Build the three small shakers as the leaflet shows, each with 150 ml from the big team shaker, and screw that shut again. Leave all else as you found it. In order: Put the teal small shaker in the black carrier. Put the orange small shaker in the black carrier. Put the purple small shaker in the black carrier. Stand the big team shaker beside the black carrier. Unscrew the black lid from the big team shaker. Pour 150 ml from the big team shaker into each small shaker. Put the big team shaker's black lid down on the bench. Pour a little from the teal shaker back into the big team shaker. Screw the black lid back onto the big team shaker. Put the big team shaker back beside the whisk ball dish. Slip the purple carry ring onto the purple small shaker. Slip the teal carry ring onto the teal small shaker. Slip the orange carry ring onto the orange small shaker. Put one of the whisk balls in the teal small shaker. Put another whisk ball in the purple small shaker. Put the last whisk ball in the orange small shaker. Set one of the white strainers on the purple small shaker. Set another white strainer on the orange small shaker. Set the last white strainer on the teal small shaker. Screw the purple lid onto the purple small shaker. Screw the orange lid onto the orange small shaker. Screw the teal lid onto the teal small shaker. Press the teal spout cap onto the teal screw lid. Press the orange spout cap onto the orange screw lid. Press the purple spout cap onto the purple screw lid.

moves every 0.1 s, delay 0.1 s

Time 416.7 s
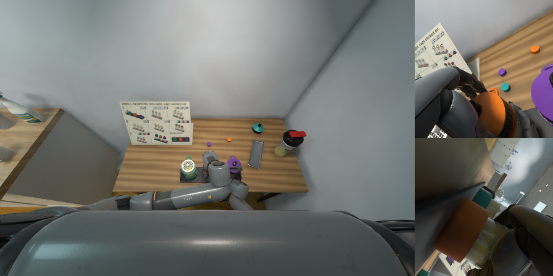C558 R500693323464513592407500464029t518511622i525563626m506550625r487556619e560621231 L506668316500600500528500404069t517497624i527412625m506410624r486457556e429617259 E500558

L500504499499547500500e455476522
L500504499499553500500e454468528
L499504499498555500500e460461533
L499504499498555500500e470456539
L500504499498554499500e482450548
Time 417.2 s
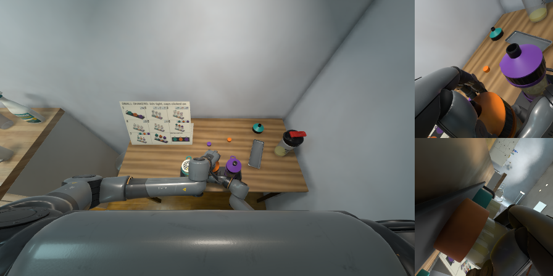C558 R500693323464513592407499464029t518511622i525563626m506549625r487556619e560621232 L507669316499600500446500416069t517497624i527412625m506410624r486457556e408603272 E500558

L500504499498549499500e496446553
L499504500499544499500e509446551
L500503500499540500500e524444552
L501503500498534500500
L502503499498530499500
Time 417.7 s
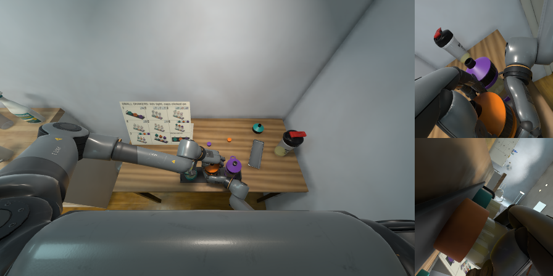C558 R500693323464513592407499464029t518510622i525563626m506549624r487556619e561621231 L507669315500600501401500489069t517498624i527413625m506411624r486457556e408574299 E500558

L502503500499528499500i499514500m499514499
Re502500499 L501503503500527500500e589442527
L500503504501528500500
L500502501500530500500t501464496i500513499m499512498e552488502
L500502501499530500500e526506499
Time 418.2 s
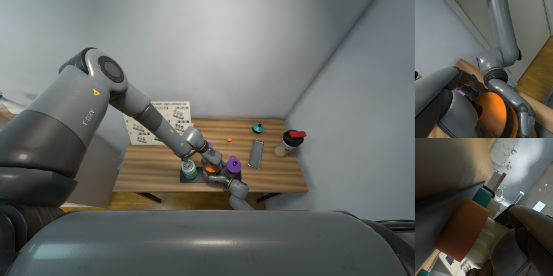C558 R500693323464513592407499464029t519510623i525563626m506549624r487556619e560621231 L506669315500600501409500541070t519499624i527413625m506412625r486457556e445543316 E500558

Re502500497 L500503500499535500500e517515499
Rt498531495m500492496 L499503500499545500500t500467497i500515500m499514498e521520497
L500503500499552500500e525523495
L501503500499555500500e525527493
L501503500499555501500t499467497i499516499m499515498e522528491
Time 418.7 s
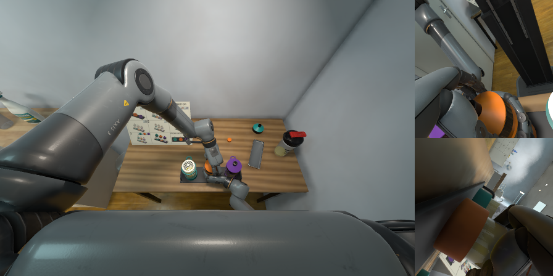C558 R501693323464514592407499464029t518510623i525563626m506549624r487556619e560621231 L506670315501600500462500592069t519497624i527411625m506410625r486457556e458550315 E500558

L501503500500554501500e520529491
L501503500500554500500e517524490
L501503500500554500500e518521491
L501503500500548501500e515516492
L502503500500538501500e510511494
